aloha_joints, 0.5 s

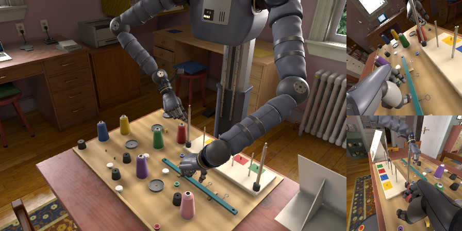R joints 46 49 -120 112 143 17 -56, 226 -59 104, -34 44 -83, 79 61 0, 19, tips 15 23 125, 15 71 125, 6 43 74, -10 40 66, -22 39 59. L joints 33 30 -51 60 87 -68 -83, 472 186 67, -13 0 -99, 2 100 0, 18, tips 15 -24 124, 15 -70 125, 6 -44 74, -10 -40 66, -21 -39 60. Torso joints 873. Base. Camera 1048 582 746, -65 -56 -52, -65 76 -1
[0.575, 0.526, -0.884, 1.050, 1.527, -1.186, -1.447, 0.19, 0.015, -0.024, 0.124, 0.015, -0.070, 0.125, 0.006, -0.044, 0.074, -0.010, -0.040, 0.066, -0.021, -0.039, 0.060, 0.804, 0.853, -2.093, 1.963, 2.501, 0.295, -0.979, 0.20, 0.015, 0.023, 0.125, 0.015, 0.071, 0.125, 0.006, 0.043, 0.074, -0.010, 0.040, 0.066, -0.022, 0.039, 0.059, 0.873, 0.000, 0.000, 0.000]

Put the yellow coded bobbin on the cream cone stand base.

[0.575, 0.526, -0.884, 1.049, 1.527, -1.186, -1.448, 0.19, 0.015, -0.024, 0.125, 0.015, -0.070, 0.125, 0.006, -0.044, 0.074, -0.010, -0.040, 0.066, -0.021, -0.039, 0.059, 0.841, 0.865, -1.945, 1.652, 2.401, -0.316, -1.072, 0.20, 0.015, 0.022, 0.124, 0.015, 0.071, 0.125, 0.006, 0.043, 0.074, -0.010, 0.040, 0.066, -0.021, 0.039, 0.059, 0.873, 0.000, 0.000, 0.000]
